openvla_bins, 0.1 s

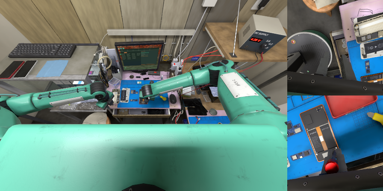R 28 27 788, 2 25 97, 98 16 -6, 6. L -238 76 683, 0 50 87, 41 -79 45, 26. Base. Head 0 60. Camera 765, 0 -50 -87

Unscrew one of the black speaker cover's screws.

127 128 128 127 149 166 0 128 128 128 128 128 128 60 128 128 128 128 128
